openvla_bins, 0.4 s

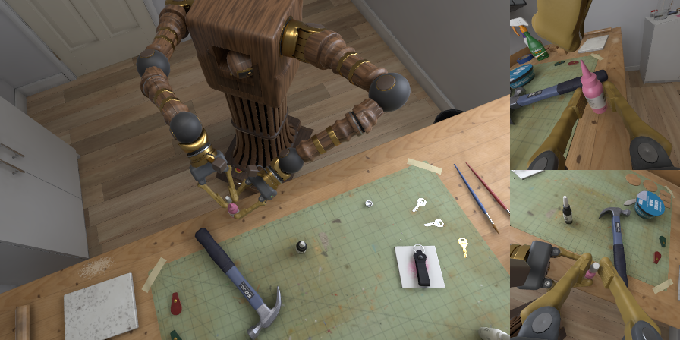R -69 75 741, 43 83 35, -85 50 -13, 12. L -57 111 825, -75 66 8, -58 -72 38, 27. Camera 861, -10 -41 -91

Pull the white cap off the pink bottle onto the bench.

128 128 128 128 128 128 0 142 129 126 127 124 118 55
